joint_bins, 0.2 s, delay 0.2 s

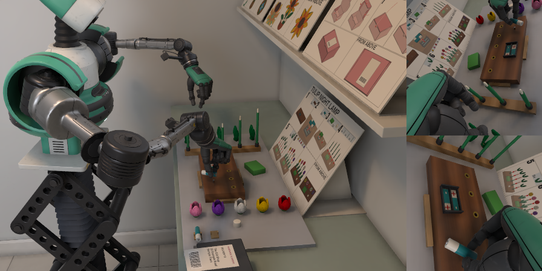R joints 74 43 -89 114 60 -53 16, 421 -17 84, 2 -8 -100, 52 85 -5, 3, tips 15 33 124, 16 57 125, 7 45 63, -10 42 56, -22 41 51. L joints 115 105 -113 125 105 -59 -27, 355 322 184, -6 -7 -100, -71 70 -1, 12, tips 15 -28 124, 15 -66 125, 6 -44 74, -10 -40 66, -22 -39 60. Torso joints 318. Base. Camera 456 -1187 723, -5 91 -40, 100 4 -2

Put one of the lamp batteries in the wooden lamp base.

121 90 129 111 101 75 187 0 128 128 128 128 128 128 128 128 128 128 128 128 128 128 128 128 128 128 128 128 128 128 33 128 128 128 128 128 128 128 128 128 128 128 128 128 128 128 128 128 128 128
